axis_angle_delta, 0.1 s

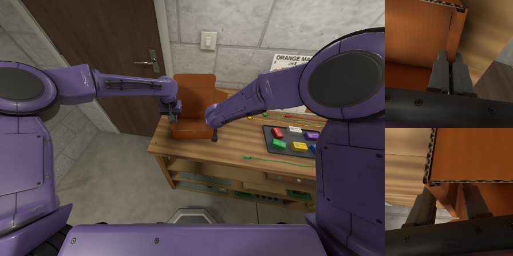R 570 -119 49, 59 -14 -79, 0 98 -17, 41. L 557 96 66, 9 0 -100, 0 100 0, 9. Base. Head 0 52. Camera 125 0 558, 61 0 -79, 0 -100 0

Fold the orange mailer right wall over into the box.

right position: -0.1 -0.2 5.2; rotation: 0.41 0.91 0.01 0.6; gripper: 4.3
left position: 0.0 0.0 0.1; rotation: 0.65 0.74 0.17 0.1; gripper: 0.7
head: 0.1 -0.1
